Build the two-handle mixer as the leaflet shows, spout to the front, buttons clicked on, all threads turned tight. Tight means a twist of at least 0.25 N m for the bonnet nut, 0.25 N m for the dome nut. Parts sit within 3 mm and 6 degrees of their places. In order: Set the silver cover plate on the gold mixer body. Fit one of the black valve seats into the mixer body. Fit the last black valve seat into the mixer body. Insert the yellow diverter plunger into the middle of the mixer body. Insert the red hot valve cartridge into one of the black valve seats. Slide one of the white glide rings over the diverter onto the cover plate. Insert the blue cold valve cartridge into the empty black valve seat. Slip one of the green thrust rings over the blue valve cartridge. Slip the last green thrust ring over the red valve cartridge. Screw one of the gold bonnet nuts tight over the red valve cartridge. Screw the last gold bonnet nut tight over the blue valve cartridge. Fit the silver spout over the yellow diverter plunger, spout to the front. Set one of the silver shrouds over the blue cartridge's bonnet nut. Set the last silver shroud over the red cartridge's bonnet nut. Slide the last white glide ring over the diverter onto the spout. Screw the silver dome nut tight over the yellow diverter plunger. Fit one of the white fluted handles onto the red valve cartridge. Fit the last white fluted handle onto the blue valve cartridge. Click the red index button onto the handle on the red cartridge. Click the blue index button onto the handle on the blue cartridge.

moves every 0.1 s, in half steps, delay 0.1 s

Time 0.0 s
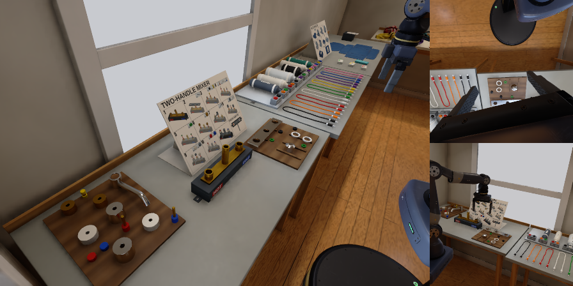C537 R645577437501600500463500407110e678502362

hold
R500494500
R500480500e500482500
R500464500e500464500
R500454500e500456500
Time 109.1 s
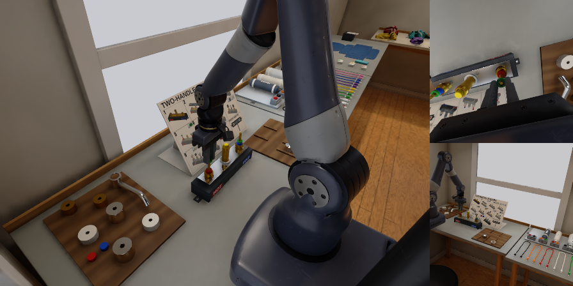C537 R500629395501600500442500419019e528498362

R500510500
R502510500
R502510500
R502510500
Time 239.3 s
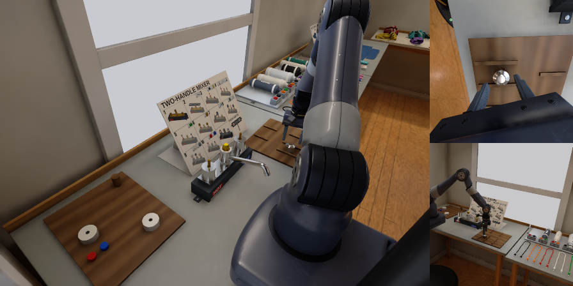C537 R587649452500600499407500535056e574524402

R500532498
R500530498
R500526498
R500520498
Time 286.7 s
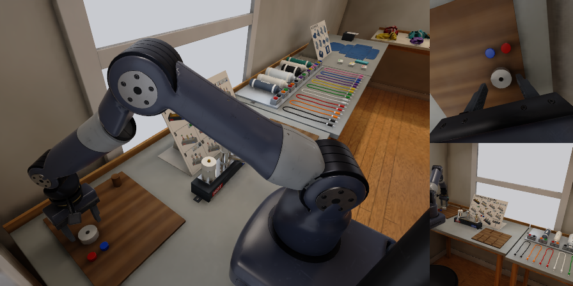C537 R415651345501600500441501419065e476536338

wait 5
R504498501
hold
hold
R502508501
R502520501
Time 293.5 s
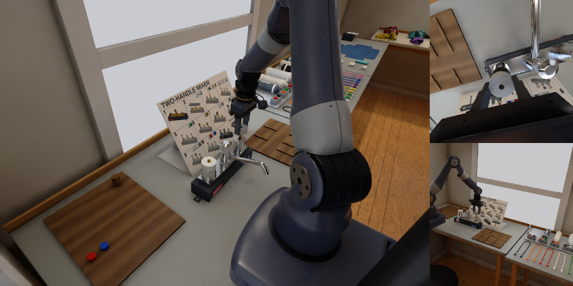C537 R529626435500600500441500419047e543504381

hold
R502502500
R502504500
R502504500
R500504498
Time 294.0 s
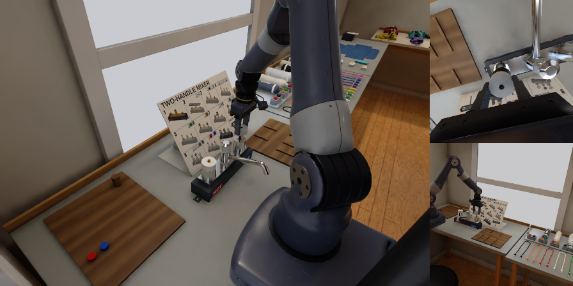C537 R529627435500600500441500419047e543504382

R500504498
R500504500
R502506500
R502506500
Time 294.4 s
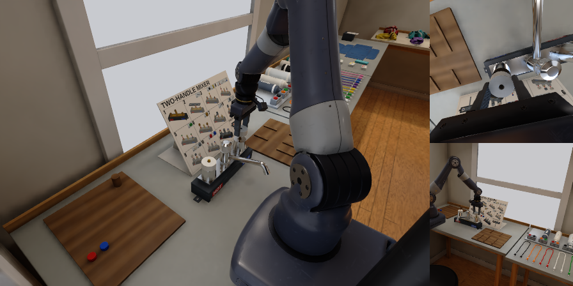C537 R529628435500600500441500419047e543505382

R500508498
R500510498
R500510498
R502510500
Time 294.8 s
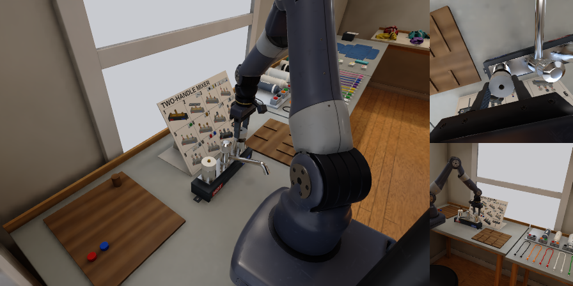C537 R529630435500600500441500419047e542506384

R502510500
R500510500
R500510498
R500508498
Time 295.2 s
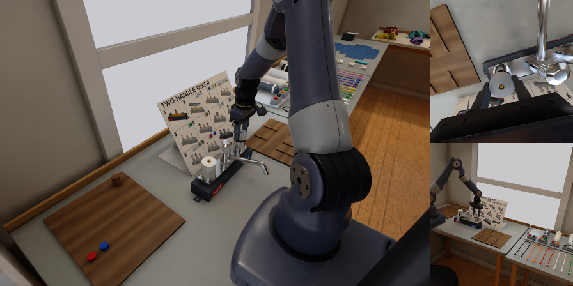C537 R529633435500600500441500419047e542507385

R501508498
R502506500
R502504500
hold
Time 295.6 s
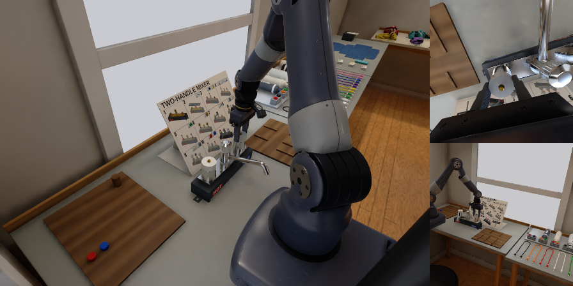C537 R529634435500600500441500419047e542508386

R500500498
hold
hold
R500500498500500500515
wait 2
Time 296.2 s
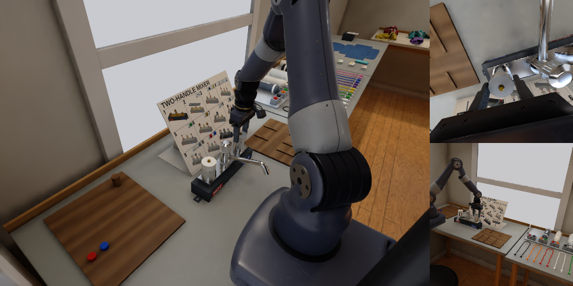C537 R529634435500600500441500419057e542508386

R502500500
hold
R500492500
R500480500
R500468498
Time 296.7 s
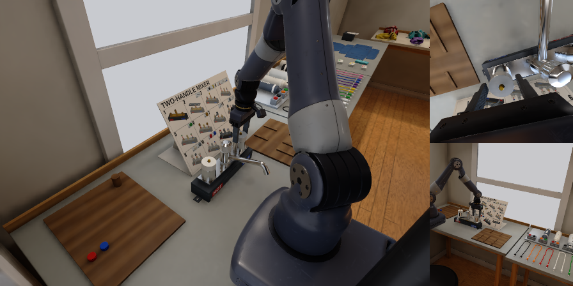C537 R529633435500600500441500419062e542508386

R501460498500500500473
R491452488500502500500
R475446473500506500500
R453454452500510500500
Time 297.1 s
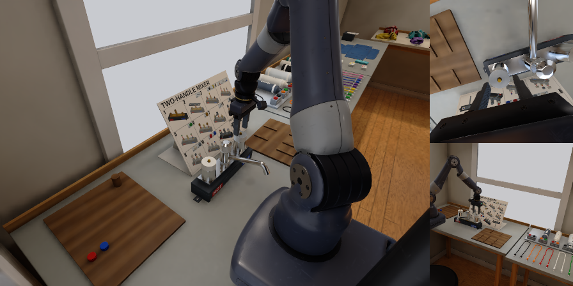C537 R528624434500600500440500420046e543504381

R437468435500514500500
R427484425500518500500
R426494423498518500500
R426500421498518500500
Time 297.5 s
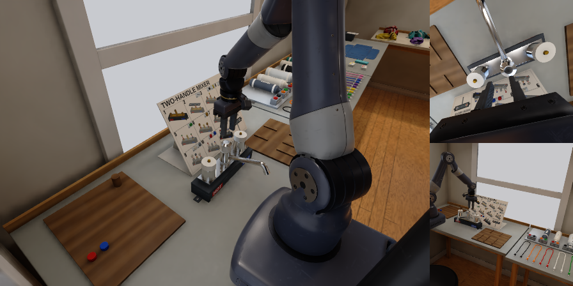C537 R514618419501600500431501427035e539498369

R424504424500518502500
R424508424500518502500
R426510423498518500500
R427514425498518500500
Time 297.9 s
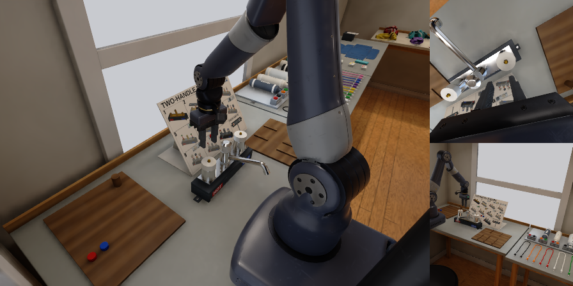C537 R497620403501600500422501437035e532496361

R427516425500518502500
R426518423500518502500
R427518425499518502500
R427520427498516500500
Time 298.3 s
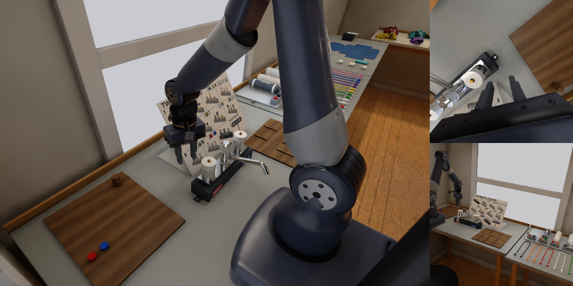C537 R480623386501600501414501449035e523498356

R427522427498516500500
R427524425499518502500
R427524427500518502500
R427526427500518500500
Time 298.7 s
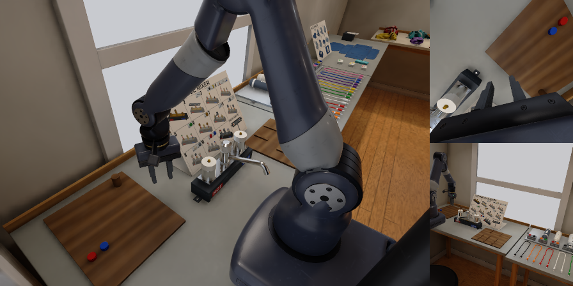C537 R464628370501600500408501461035e512502351

R429526427498516500500
R429528427499516502500
R429530428499518502500
R430534430500518502500
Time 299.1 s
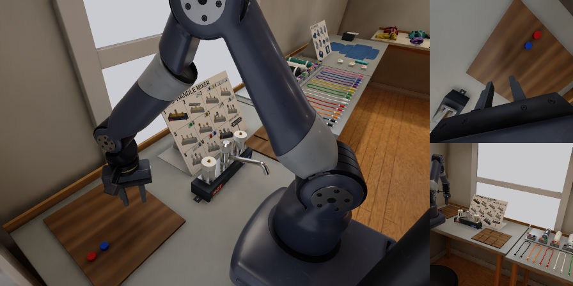C537 R448634354501600500404501473035e500508343

R432536430500516502500
R434540429498516500500
R437542433498516500500
R446544445499512502500
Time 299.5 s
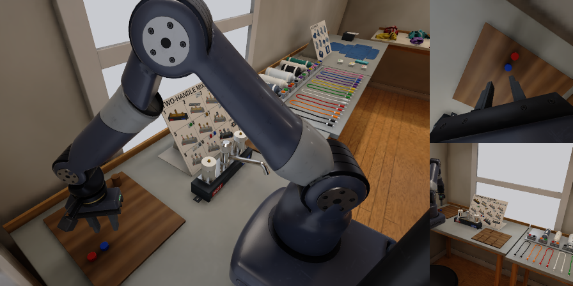C537 R432643338501600500401501486035e488519335

R457542457500510502500
R473536472500508502500
R488528484
R497516495
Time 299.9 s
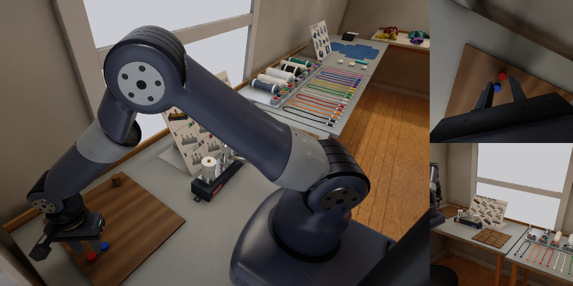C537 R424652330501600501400501493035e480529330

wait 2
R502498501
hold
R502498501
R503498503
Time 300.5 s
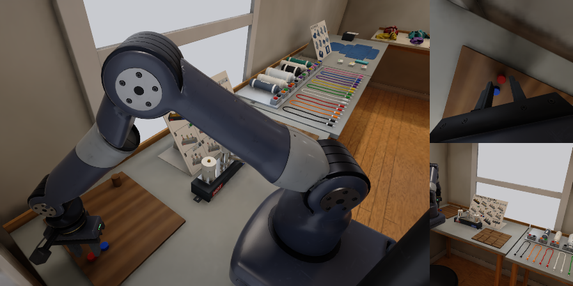C537 R423654329500600501400500493035e478531329

hold
hold
R502510501
R502520501
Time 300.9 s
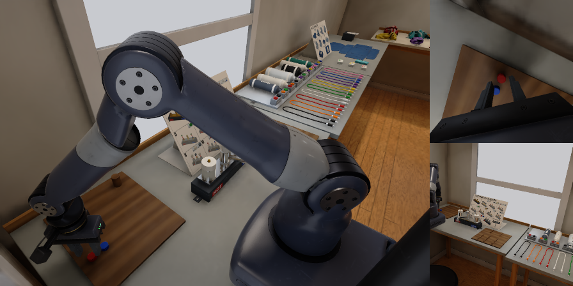C537 R423654330500600501400500493035e479531330

R502524501
R504520499
R502514500
R502508500
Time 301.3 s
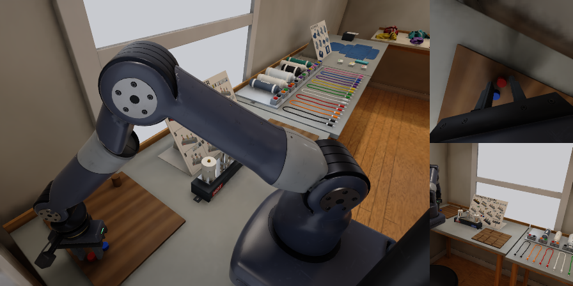C537 R423659330500600501400500493035e477534330

hold
hold
R502498501500500500475
hold
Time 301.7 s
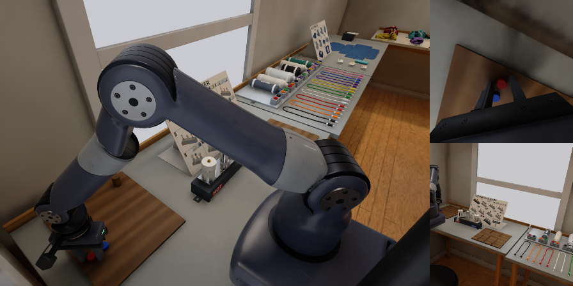C537 R423660330500600501400500493035e476535330

hold
hold
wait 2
R502480500
R504460501
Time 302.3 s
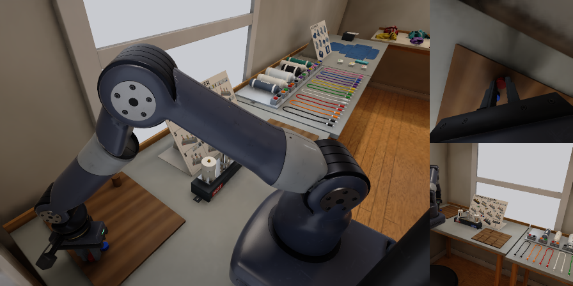C537 R423660330500600501400500493021e476535330

R517440512500496500500
R531428527500490500500
R550426544500484500500
R564434554500480498500
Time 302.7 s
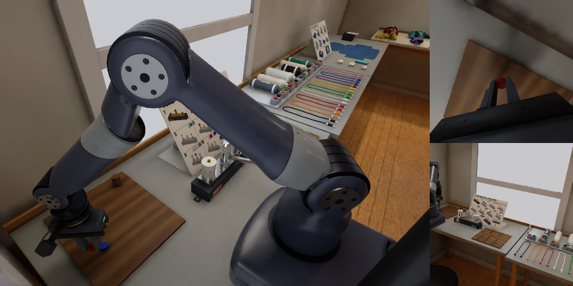C537 R426648332500600501401500489021e482526331

R572444561500478498500
R575450564500476500500
R575458564500476500500
R577460566500476498500
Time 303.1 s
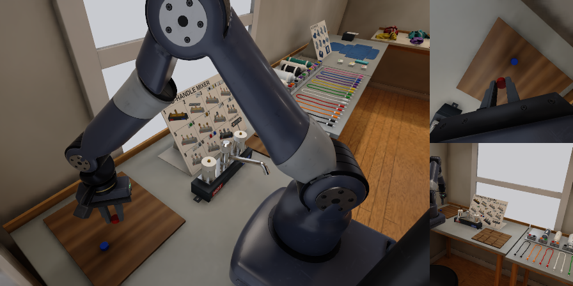C537 R441635345500600500404500473021e495512338

R578464568501476498500
R580466569502474500500
R580470569500474500500
R580472569500474500500
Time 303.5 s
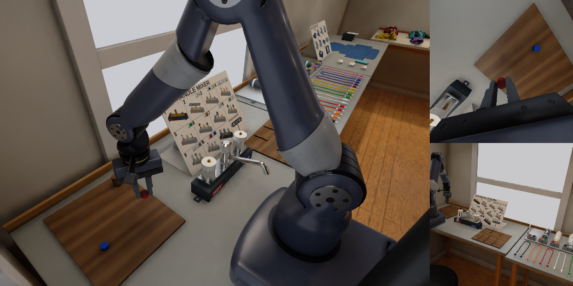C537 R459627360500600500411500455021e508502345

R578474570502474500500
R580476569501474498500
R583480571500474498500
R581486571500474500500
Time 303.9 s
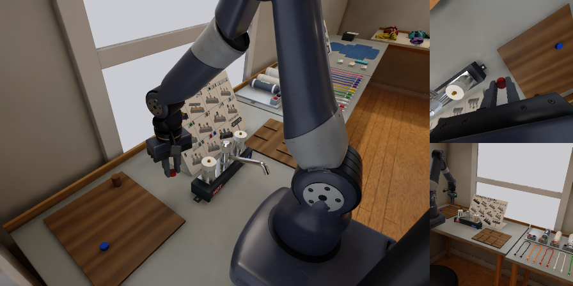C537 R476622375500600500422500438021e522497350

R581492571502474500500
R578498568501474498500
R565512556501478498500
R547524542502484500500
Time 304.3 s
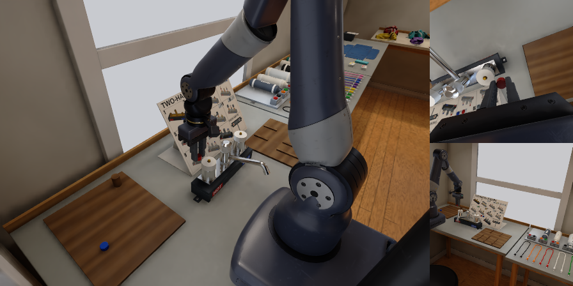C537 R494620390500600499436499423021e531494355

R524528523
R508524508
R502514501
R500504500500500500500
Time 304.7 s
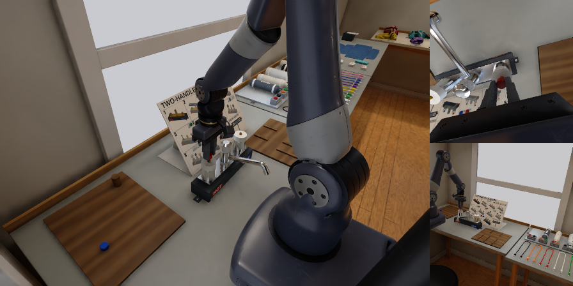C537 R500625395500600500441500419021e531496360

hold
hold
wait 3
R500500498
hold
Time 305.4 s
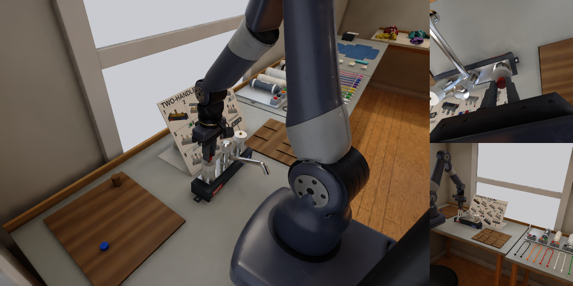C537 R500626395500600500441500419021e530497360

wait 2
R502500500
R502502500
R502504500
R502506500
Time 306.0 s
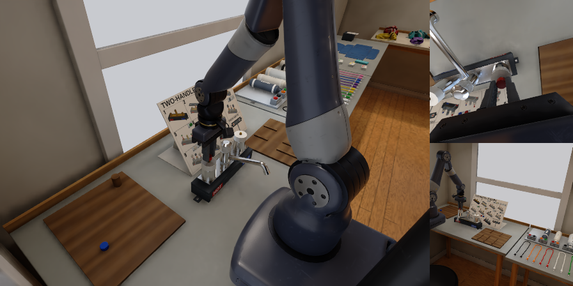C537 R500626395500600500441500419021e530497361

R502506500
R502504500
R500504500
R500506500
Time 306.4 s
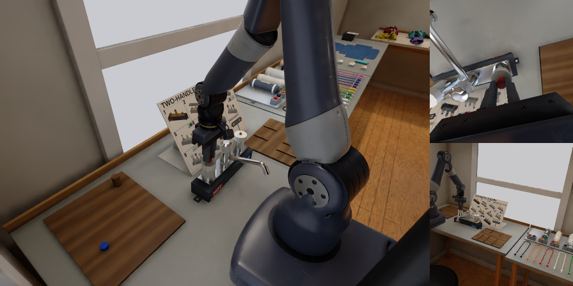C537 R500627395500600500441500419021e529497361

R500506500
R500508500
R500498500
hold
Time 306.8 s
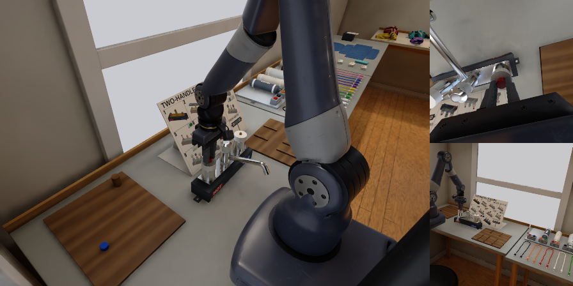C537 R500629395500600500441500419021e528498362

hold
hold
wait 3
R502498500
R502494500
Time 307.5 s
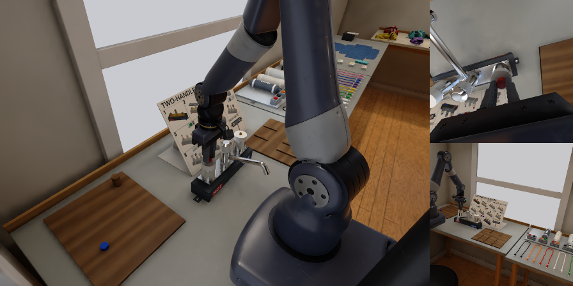C537 R500628395500600500441500419021e529497362

hold
hold
R502502500
R502504500
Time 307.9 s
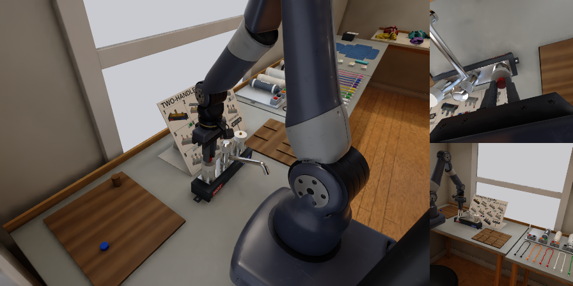C537 R500627395500600500441500419021e530497361

R502506500
R500506500
R500504500
R500504502
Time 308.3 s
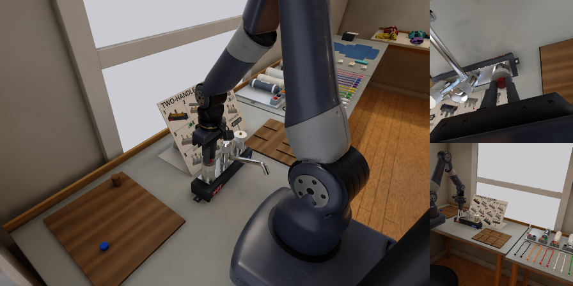C537 R500628395500600500441500419021e529498362

hold
R500502500
hold
hold
R500500500
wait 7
R500500500500500500510
hold
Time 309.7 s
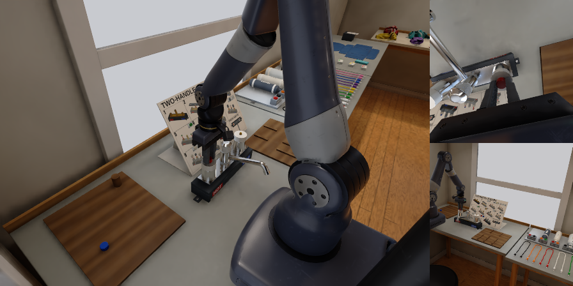C537 R500629395500600500441500419021e528498362

hold
hold
R502498500
R502492500
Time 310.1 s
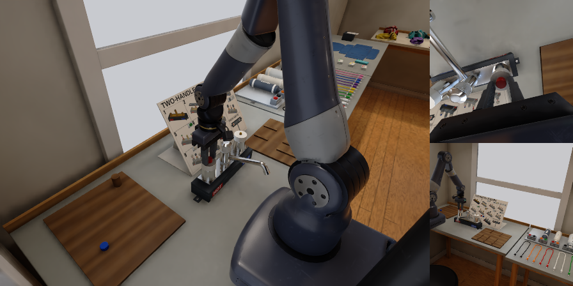C537 R500629395500600500441500419031e528498362

R502486500
R502484500
R502484500
hold
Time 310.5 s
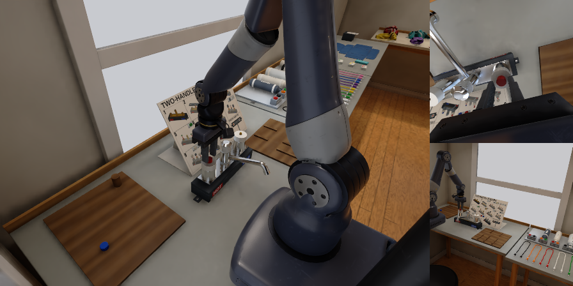C537 R500626395500600500441500419031e530497361

hold
R500500500500500500469
hold
hold
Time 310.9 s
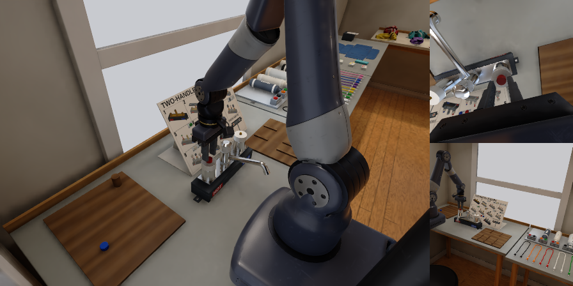C537 R500625395500600500441500419024e530496360

hold
hold
hold
hold
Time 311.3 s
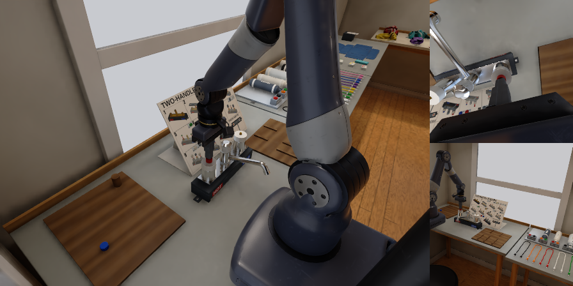C537 R500625395500600500441500419000e530496360

R502502500
R502506500
R502510501
R500510502
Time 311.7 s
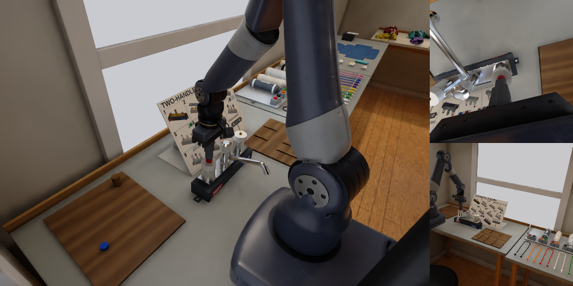C537 R500626395500600500441500419000e530497360

R500510500
R500514500
R502518500
R500520500
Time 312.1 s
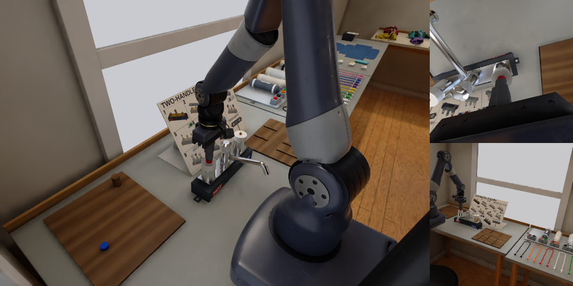C537 R500627395500600500441500419000e529497361

R500522500
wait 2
R500508500
R500490498
R492468494
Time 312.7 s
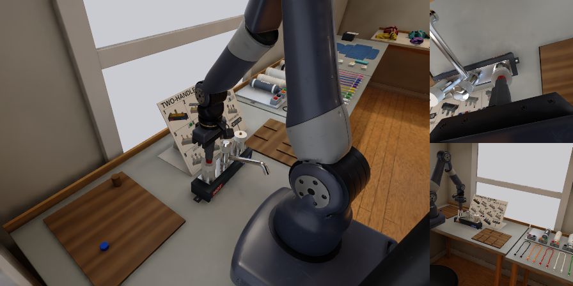C537 R500627395500600500441500419000e529497361

R482450484500500500536
R458462463
R436482446
R425500436
